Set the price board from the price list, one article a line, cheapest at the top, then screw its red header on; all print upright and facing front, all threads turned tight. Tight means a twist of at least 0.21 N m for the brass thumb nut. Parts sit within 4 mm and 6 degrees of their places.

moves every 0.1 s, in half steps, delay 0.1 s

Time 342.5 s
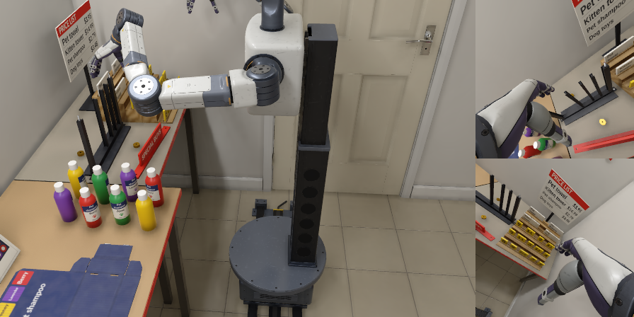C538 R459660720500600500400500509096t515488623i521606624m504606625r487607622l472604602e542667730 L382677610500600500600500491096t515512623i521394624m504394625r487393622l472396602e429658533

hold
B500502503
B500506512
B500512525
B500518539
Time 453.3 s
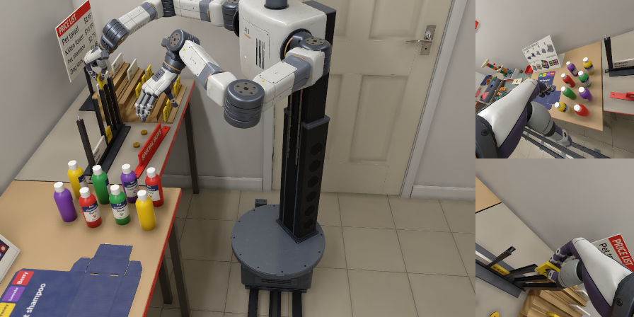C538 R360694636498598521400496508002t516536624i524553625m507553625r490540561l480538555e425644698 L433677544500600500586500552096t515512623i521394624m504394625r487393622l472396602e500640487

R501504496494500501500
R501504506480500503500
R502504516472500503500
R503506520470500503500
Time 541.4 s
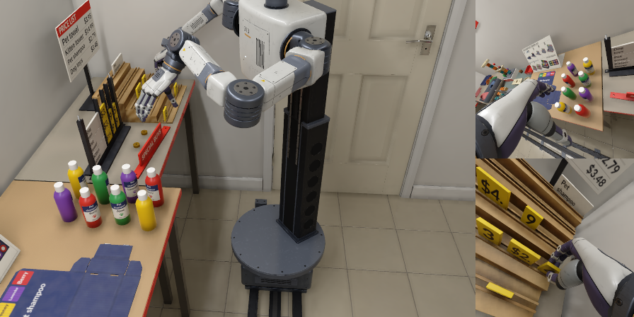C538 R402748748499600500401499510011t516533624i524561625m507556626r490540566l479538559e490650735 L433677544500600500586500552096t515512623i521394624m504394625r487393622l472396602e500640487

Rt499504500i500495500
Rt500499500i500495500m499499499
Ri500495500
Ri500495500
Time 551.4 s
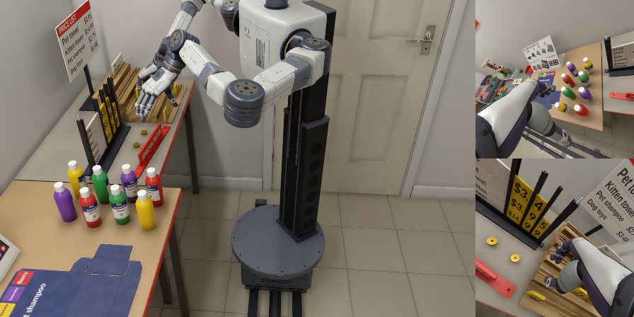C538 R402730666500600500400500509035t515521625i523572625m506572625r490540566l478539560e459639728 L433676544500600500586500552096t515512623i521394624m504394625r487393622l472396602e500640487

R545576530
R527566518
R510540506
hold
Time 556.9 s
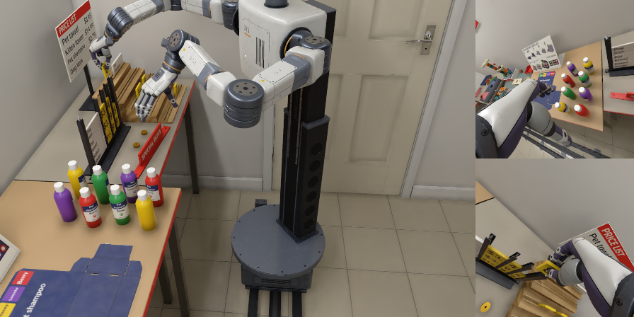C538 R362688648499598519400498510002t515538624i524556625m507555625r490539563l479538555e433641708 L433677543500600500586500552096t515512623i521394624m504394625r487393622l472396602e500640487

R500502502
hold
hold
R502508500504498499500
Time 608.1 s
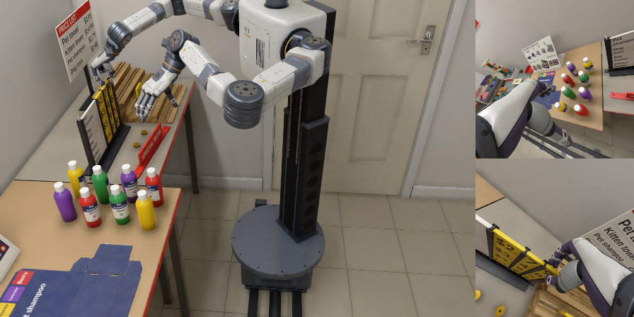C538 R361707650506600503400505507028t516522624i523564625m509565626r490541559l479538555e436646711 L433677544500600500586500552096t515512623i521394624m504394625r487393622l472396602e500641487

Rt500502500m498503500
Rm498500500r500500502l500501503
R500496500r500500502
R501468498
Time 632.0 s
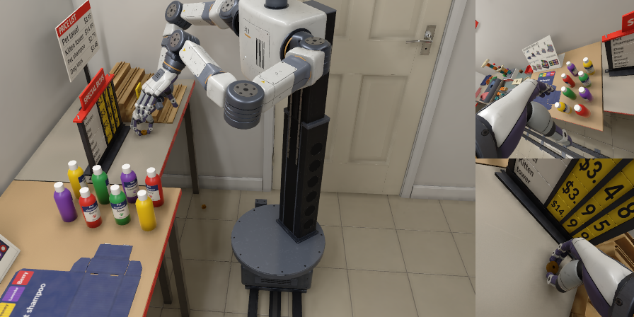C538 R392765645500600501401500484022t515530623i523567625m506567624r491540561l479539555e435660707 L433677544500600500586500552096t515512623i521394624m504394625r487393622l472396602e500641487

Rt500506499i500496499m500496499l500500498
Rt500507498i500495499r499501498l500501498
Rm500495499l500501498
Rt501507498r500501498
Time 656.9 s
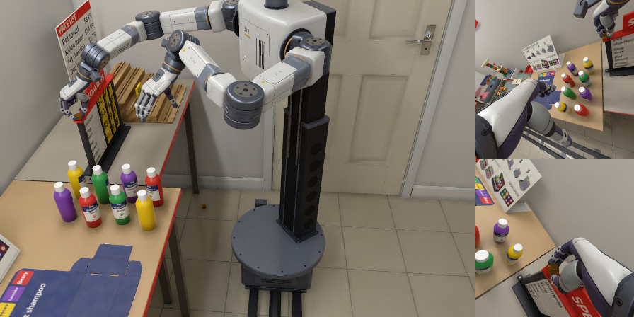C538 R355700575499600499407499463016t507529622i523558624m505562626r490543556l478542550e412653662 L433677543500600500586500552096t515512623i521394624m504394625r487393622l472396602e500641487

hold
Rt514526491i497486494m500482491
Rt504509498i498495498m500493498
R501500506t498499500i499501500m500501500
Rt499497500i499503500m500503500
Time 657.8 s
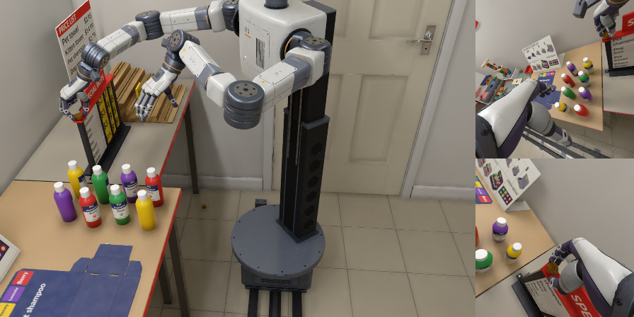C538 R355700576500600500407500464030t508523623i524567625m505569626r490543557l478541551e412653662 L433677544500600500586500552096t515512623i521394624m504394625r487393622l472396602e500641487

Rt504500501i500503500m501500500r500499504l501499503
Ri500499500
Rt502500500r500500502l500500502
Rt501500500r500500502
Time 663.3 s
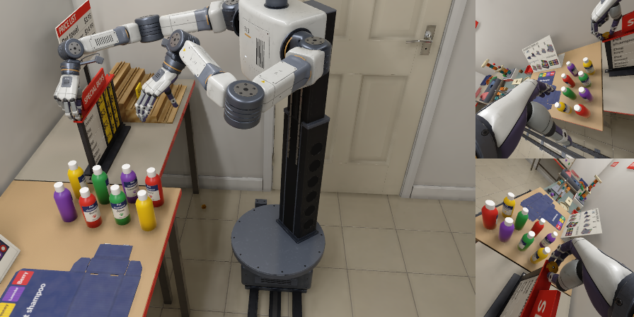C538 R355700577500600500489500401017t512532623i525563625m506564625r490543556l478542551e412655659 L433677544500600500586500552096t515512623i521394624m504394625r487393622l472396602e500641487

R498500499500546500500t507529487i496485494m499483492
R498500500500546500500t509528489i496487496m499484493
R496500501500548500500t512532486i496486495m499482492
R494498501500548500500t515536484i497485494m499479490
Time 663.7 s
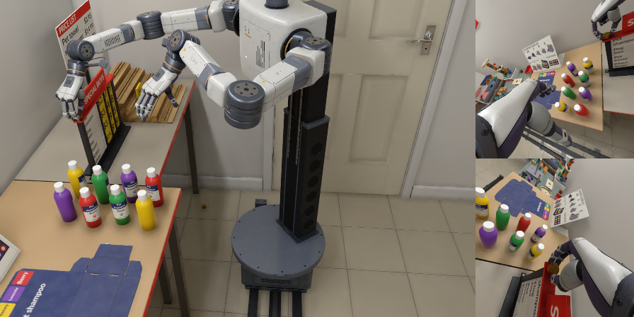C538 R356700576500600500459500409016t506532623i524561624m506565625r490543556l478542551e412654664 L433677544500600500586500552096t515512623i521394624m504394625r487393622l472396602e500641487

R495498503500546500500t518537482i497485493m498478489
R495498503500530500500i496484493
Rt519536482i496482492m500480490
Ri495478491m503488494
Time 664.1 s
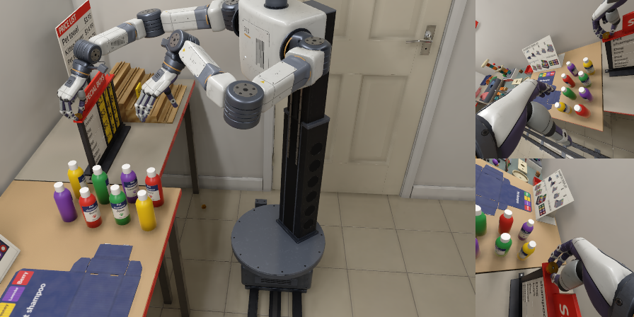C538 R355700577500600500436500423012t507534622i525563625m502558623r490543556l478542551e412653667 L433677544500600500586500552096t515512623i521394624m504394625r487393622l472396602e500641487

hold
R507498494i494476490m500489495
Rt508519494i497487496m500494498
Rt500501500i501499500m500499500
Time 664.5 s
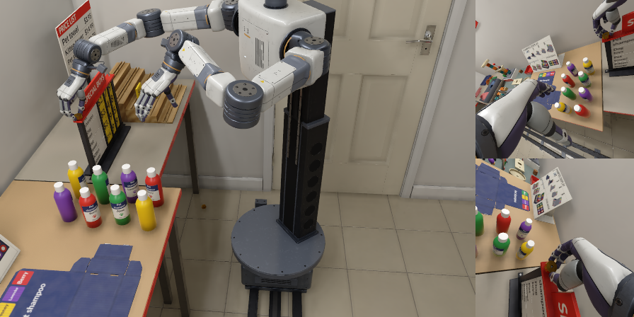C538 R354700577500600500435500424013t510534623i524565625m506558623r490543556l478542551e412653667 L433677544500600500586500552096t515512623i521394624m504394625r487393622l472396602e500641487

R510498491500500500500t499498500i505501500m500503500
Rt499496500i502503500m500505500
Rt501489500i501509500m500512501r500499502l500499501
Rt504486500i499510499m500515501r500497503l500499504
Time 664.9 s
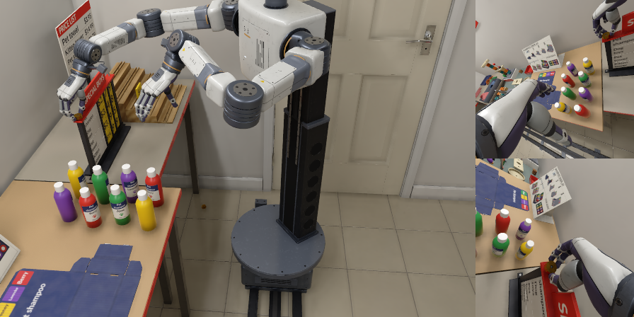C538 R354700577499600500434499425018t509531623i525567626m506560623r490543556l478542551e412653667 L433677544500600500586500552096t515512623i521394624m504394625r487393622l472396602e500641487

Rt505489501i499504500m501515501r500498506l500499503
Rt504496501m501507501r500499504l501499505
Rt502500501m500500501l500500503
Ri499499500r500500502l500500503
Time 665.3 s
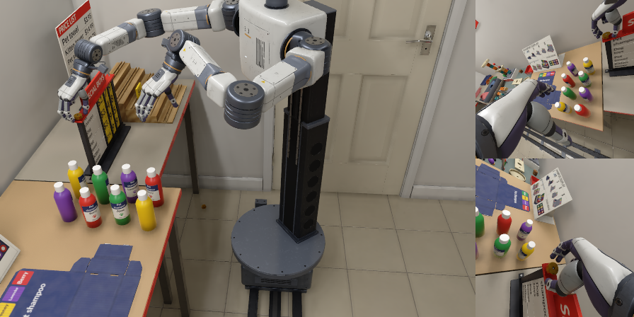C538 R355700576499600500435499424043t514517624i524575626m506577625r490540561l478540555e412653666 L433677544500600500586500552096t515512623i521394624m504394625r487393622l472396602e500641487

Rt500501500m500498500r500500502
R500500500r500500502
Rr500500502l501500501
Rr500500502
Rr500500502
Rl500499501
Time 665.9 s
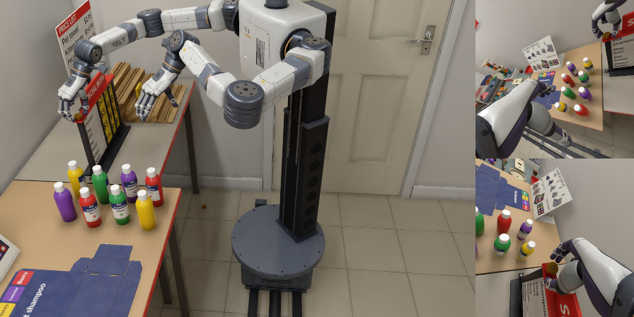C538 R355700576500600500435500424040t515519624i524574626m506574625r490540565l479540559e412653666 L433677544500600500586500552096t515512623i521394624m504394625r487393622l472396602e500641487

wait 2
R500502500t500512500i500487500m500488500
hold
R500502502t500511500i500493500m500489500
Rt500504500i500498500m500499500
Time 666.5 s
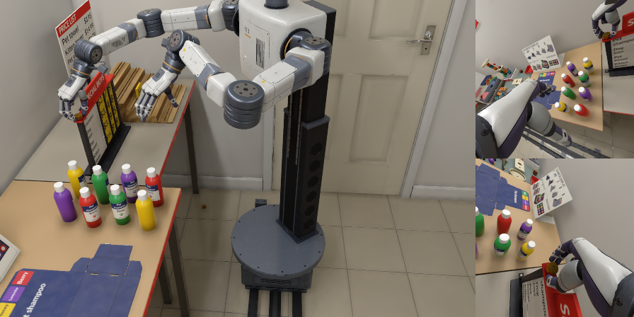C538 R355700576500600500435499424023t515527624i524565626m506566626r490540566l478539560e412653666 L433677544500600500586500552096t515512623i521394624m504394625r487393622l472396602e500641487

Rt502513496i499490497m500493497r500500499l500500499
Rt503525490i498483494m499486493r500500497l501500497
R500502500t502522492i498485495
Rt502524491i497485495m499486494r500500497l501501497
Rt503527489i497484494m499485493r500500497l501501497
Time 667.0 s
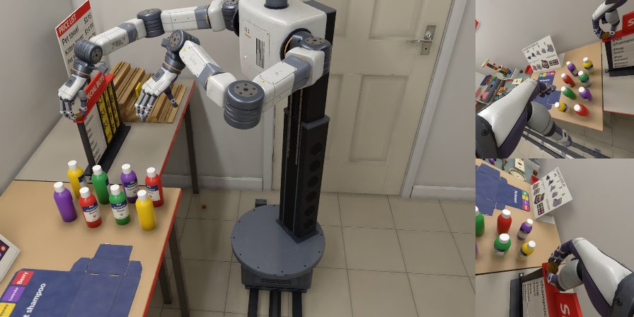C538 R355700576500600500435500424018t515530624i525562626m506564625r490540563l479539557e412653667 L433677544500600500586500552096t515512623i521394624m504394625r487393622l472396602e500641487

Rr500500497
Rm500486494r500500497l500500498
Rt503526490r500500497l500500498
hold
Rt502525490i496486495r500501498l500501498
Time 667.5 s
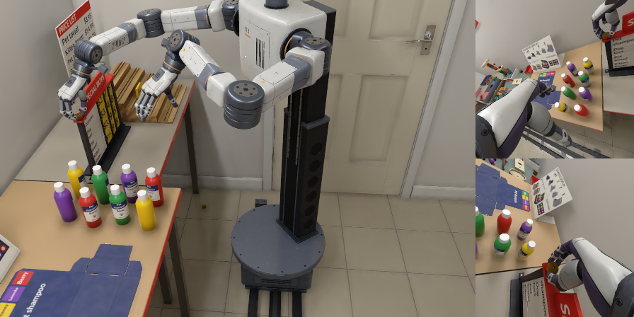C538 R355700576500600500435500424018t515530624i525562625m506564625r490540559l479540553e412653666 L433677544500600500586500552096t515512623i521394624m504394625r487393622l472396602e500641487

Rt502524491
Rt502523491i497486495m499487495
Rr499501499l500501499
R500500502500508500500
R500500502500520500500r500501499
R500500502500532500500e497490497
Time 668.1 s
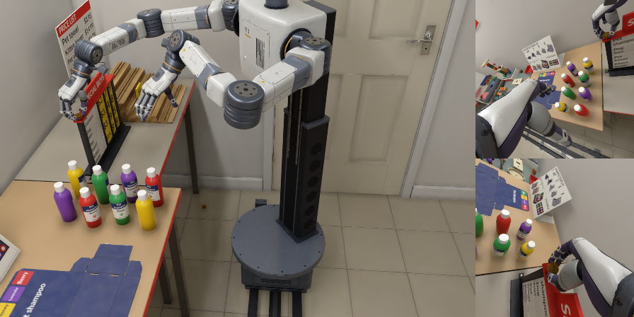C538 R355700576500600500432499426018t514530624i524562625m506564625r490541557l478542551e412653666 L433677544500600500586500552096t515512623i521394624m504394625r487393622l472396602e500641487

R500500502500536500500
R500500502500530500500m500486494r499501499
R499500502
Rt507523492
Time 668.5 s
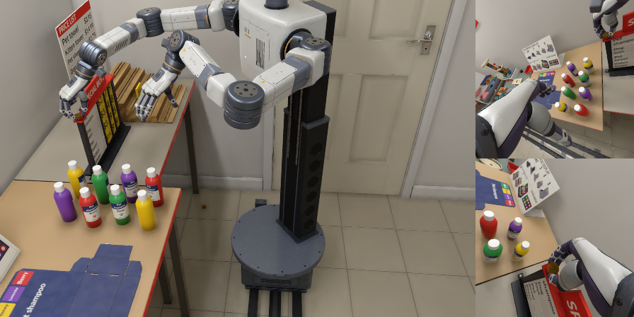C538 R355700576499600500419499441018t511530623i525561625m506565625r490542556l478542551e412652666 L433677543500600500586500552096t515512623i521394624m504394625r487393622l472396602e500641487

hold
hold
R499500502502524500500t508523492r500501500
R499500502502544500500
R499500502500538500500
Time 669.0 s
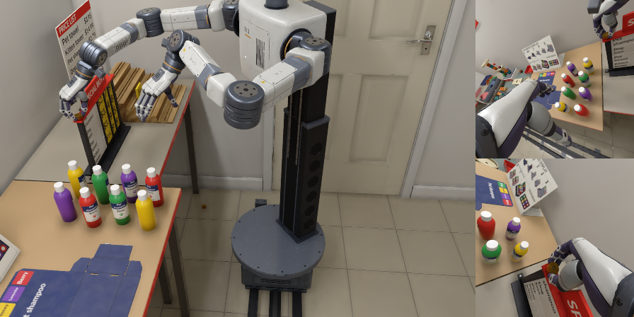C538 R355700576500600500416500446017t511530623i525561625m506565625r490543556l478542551e412652665 L433677544500600500586500552096t515512623i521394624m504394625r487393622l472396602e500641487

Rt510522492i496488496
hold
Rt513522492
hold
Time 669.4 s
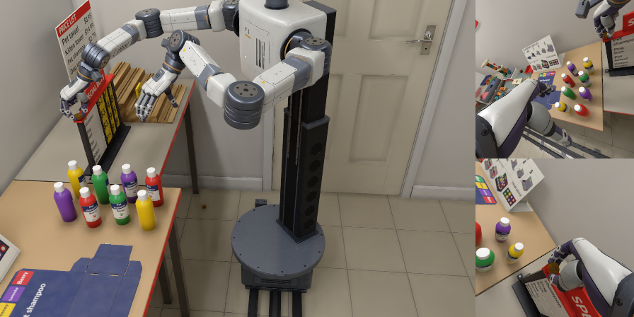C538 R355700576499600500408499460017t510530623i524560625m506565625r490543556l478542551e412652663 L433677543500600500586500552096t515512623i521394624m504394625r487393622l472396602e500641487

R499500504502512500500
R499500504502532500500
R497500505500536500500
R498500507500524500500t513523492
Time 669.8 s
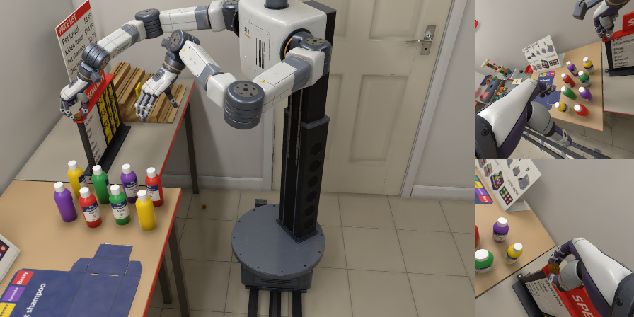C538 R355700576500600500406500467018t511530623i524560625m506566625r490543556l478542551e411652661 L433677543500600500586500552096t515512623i521394624m504394625r487393622l472396602e500641487

Rt506522492i498488495m499482492
Rt501521492m499481492
Rt494516494m500484494
Rt495512496i498492497m500486495
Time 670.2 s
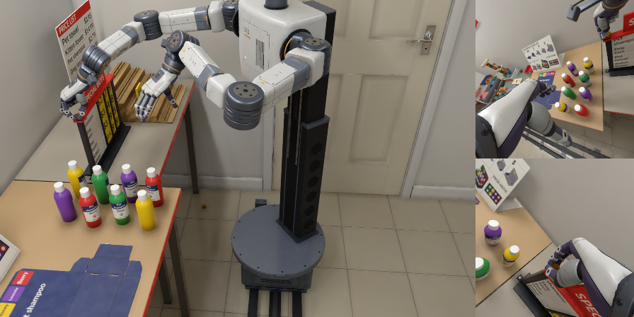C538 R355700575499600500403499476003t526542620i524556624m505564625r490543556l478542551e411652659 L433677543500600500586500552096t515512623i521394624m504394625r487393622l472396602e500641487

Rt494503499i499498499m501492497r500499502l500499501
Rt491487503i500510501m501503499r500499504l501499503
Rt489476504i501517502m501511500r500497507l501498507
Rt489475503i500519501m500512500r500498507l500499504
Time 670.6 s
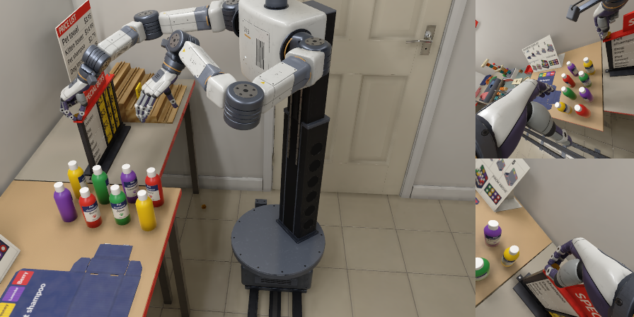C538 R355700575499600500403499476007t526540621i524559624m506566625r490542558l478541552e411652659 L433677543500600500586500552096t515512623i521394624m504394625r487393622l472396602e500641487

Rt490482500i500513500r500499505
Rt497494500i499505500m500503500l500500502
Rt500500501r500500502
Rt501502500i500499500m500499500
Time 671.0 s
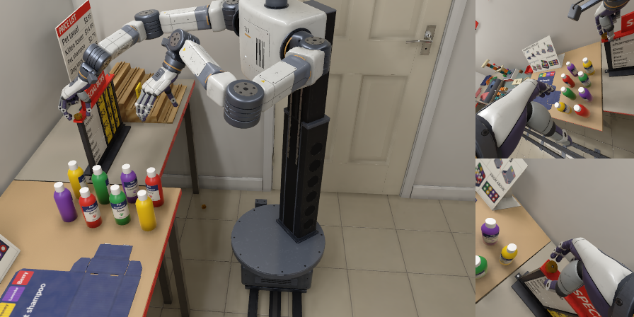C538 R355700577500600500403500477047t513515624i524577625m506577625r490540565l478540557e411652660 L433677544500600500586500552096t515512623i521394624m504394625r487393622l472396602e500641487

Rt501502500l501500501
hold
hold
Rl500499501
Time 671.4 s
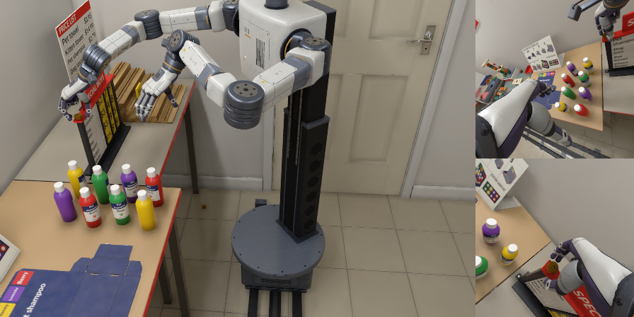C538 R355700577500600500403500477044t515517624i524576625m506576625r490540566l479540559e411652660 L433677544500600500586500552096t515512623i521394624m504394625r487393622l472396602e500641487

hold
hold
hold
Rt501503500i500498500m500498500
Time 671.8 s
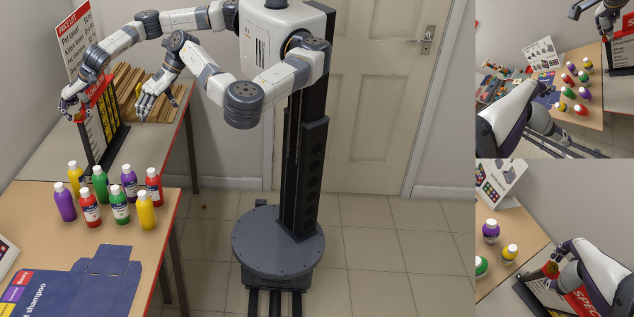C538 R355700576500600500403500477044t515517624i524576625m506576625r490540566l479539560e411652660 L433677544500600500586500552096t515512623i521394624m504394625r487393622l472396602e500641487

Rt501512498i499494499m500495498r500500498l500501498
Rt500505500i500498500m500498500r500500499l501500500
Rt501512498i499494499m500494499r500501498l501500498
R498500500500482500500t500495501i500501501m500501501r500500501l500500501
R498502500500446500500l500500501e503494530
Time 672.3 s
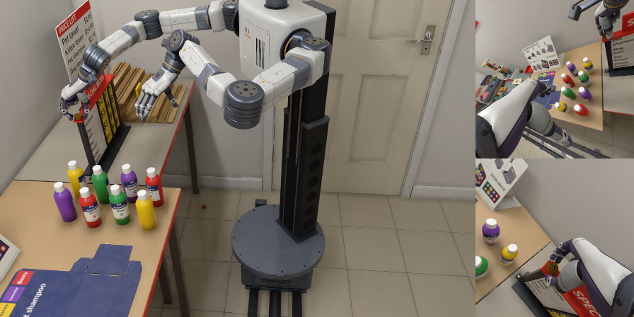C538 R355700576500600500403500477031t515526624i523572625m506572625r490540565l479539559e411652660 L433677544500600500586500552096t515512623i521394624m504394625r487393622l472396602e500641487

R499502502500418500500t499492501
R499500502500408500500t499497500
R499498502500408500500t500499500
R498498500500412500500
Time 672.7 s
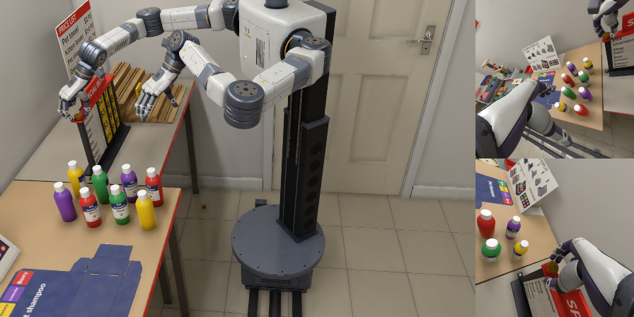C538 R355700577500600501423500436038t515520624i523573626m506574625r490540566l479539559e412651666 L433677544500600500586500552096t515512623i521394624m504394625r487393622l472396602e500641487

R496500499498422500500
R494500500498452500500t494502500
Rt491504499
Rt488505499
